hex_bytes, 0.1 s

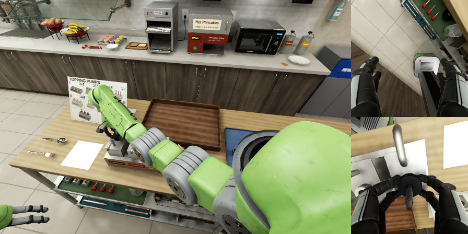R -295 631 495, 1 100 0, -94 1 33, 34, tips 18 -25 146, 18 25 145, -18 26 146, -18 -24 146. L -509 611 92, 0 100 0, 82 0 57, 126, tips 18 74 147, 18 -74 147, -18 -74 147, -18 74 147. Base. Head -35 45. Camera 800, 0 71 71, 100 0 0

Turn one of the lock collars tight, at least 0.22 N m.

8017F98007F67EB858D8C800800800800800800800800800800800800800800800800800800000800800800800800800800800800800800800800800800800800
